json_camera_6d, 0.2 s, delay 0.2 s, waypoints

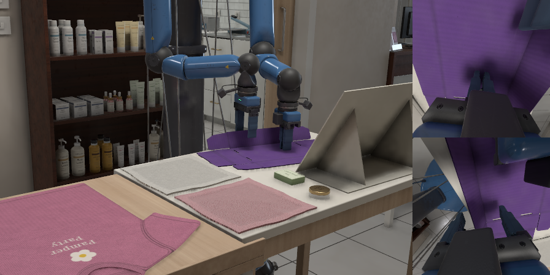R 133 -22 1769, -2 97 26, 40 24 -88, 80. L 265 28 1754, -2 97 26, -37 -24 90, 10. Base. Camera 1272, 2 -97 -26
{"right": {"position": [0.133, -0.022, 1.769], "rotation": [0.916, -0.086, 0.393, 0.401, 0.243, -0.883], "gripper": 0.080}, "left": {"position": [0.265, 0.028, 1.754], "rotation": [-0.930, 0.078, -0.359, -0.367, -0.245, 0.897], "gripper": 0.010}, "base": [0.000, 0.000, 0.000]}

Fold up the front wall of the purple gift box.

{"right": {"position": [0.143, -0.017, 1.750], "rotation": [0.916, -0.087, 0.392, 0.401, 0.259, -0.879], "gripper": 0.080}, "left": {"position": [0.264, 0.038, 1.757], "rotation": [-0.927, 0.084, -0.366, -0.375, -0.250, 0.893], "gripper": 0.008}, "base": [0.000, 0.000, -0.001]}
